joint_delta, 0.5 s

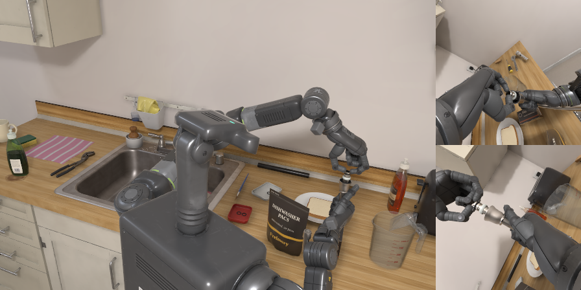R joints 18 7 -23 121 -14 -30 120, 517 -42 240, 54 79 28, 81 -58 6, 0, tips 64 97 78, 23 43 57, 5 42 52, -12 41 46, -28 39 49. L joints 110 10 -74 72 98 -73 2, 496 -92 327, 6 -3 -100, -43 90 -5, 1, tips 18 -34 105, 19 -57 106, 7 -43 71, -10 -41 64, -21 -40 58. Torso joints 315. Base. Camera -418 -475 865, 64 62 -45, 70 -71 2

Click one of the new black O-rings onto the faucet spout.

R513511493508511473494500t501499501i500502499m500503501r500502499l500501499 L490505494511493506502501t500501501i500501501m500500500r500500499l501500499 B500500500
